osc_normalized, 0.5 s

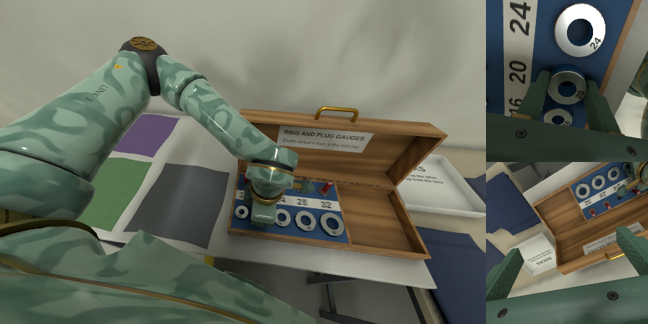R 295 -199 500, 12 1 -99, 0 100 1, 110. L 311 48 57, -1 0 -100, -97 -25 1, 41. Base. Head 23 52. Camera 145 29 483, 57 24 -78, 39 -92 0

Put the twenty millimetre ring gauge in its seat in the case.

[0.000, 0.000, 0.000, 0.000, 0.000, 0.000, -1.00, 0.001, -0.001, -0.038, 0.000, 0.000, 0.000, 0.45, 0.000, 0.000, 0.000, 0.000, 0.000]
